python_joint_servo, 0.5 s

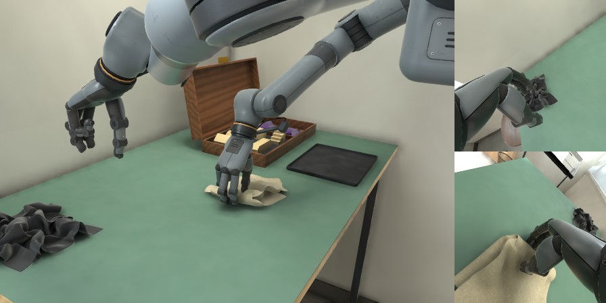R joints 54 41 -90 97 73 -36 -23, 455 -12 802, 0 -13 -99, 0 99 -13, 43, tips 16 17 124, 26 77 125, 6 77 125, -13 40 67. L joints 33 77 -55 116 37 -53 67, 576 289 983, -1 -1 -100, -100 -7 1, 60, tips 17 -9 124, 27 -85 124, 6 -85 124, -13 -40 66. Torso joints 760. Base. Camera 42 745 1224, 48 -81 -34, -85 -52 4
right.servo_j([0.951, 0.710, -1.567, 1.692, 1.271, -0.629, -0.405])
right.gripper.move(0.043)
right.move_thumb(0.016, 0.017, 0.124)
right.move_index(0.026, 0.077, 0.125)
right.move_middle(0.006, 0.077, 0.125)
right.move_ring(-0.013, 0.040, 0.067)
left.servo_j([0.572, 1.347, -0.955, 2.027, 0.651, -0.931, 1.162])
left.gripper.move(0.060)
left.move_thumb(0.017, -0.009, 0.124)
left.move_index(0.027, -0.085, 0.124)
left.move_middle(0.006, -0.085, 0.124)
left.move_ring(-0.013, -0.040, 0.066)
torso.move(0.760)
base.move(0.000, 0.000, 0.000)

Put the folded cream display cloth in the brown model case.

right.servo_j([0.945, 0.704, -1.569, 1.680, 1.271, -0.623, -0.412])
right.gripper.move(0.044)
right.move_thumb(0.017, 0.017, 0.124)
right.move_middle(0.006, 0.078, 0.124)
right.move_ring(-0.013, 0.041, 0.066)
left.servo_j([0.572, 1.346, -0.956, 2.026, 0.652, -0.932, 1.161])
left.move_thumb(0.017, -0.008, 0.124)
left.move_middle(0.006, -0.086, 0.124)
left.move_ring(-0.013, -0.041, 0.066)
